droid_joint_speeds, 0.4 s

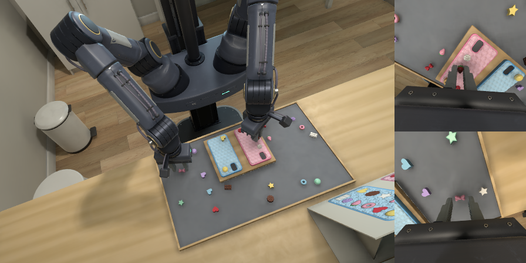R joints 6 33 9 109 -37 44 49, 439 -210 41, 0 0 -100, -34 -94 0, 33. L joints -34 41 -18 101 -10 47 57, 448 67 74, -1 0 -100, 51 -86 0, 12. Torso joints 497. Base. Camera 880 -155 846, -57 5 -82, 31 94 -16

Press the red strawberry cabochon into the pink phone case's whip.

[0.01, 0.05, -0.02, 0.00, -0.03, -0.05, 0.00, 0.70, 0.02, 0.04, 0.00, 0.02, 0.00, -0.06, 0.00, 0.91, 0.000, 0.000, 0.000, 0.000]
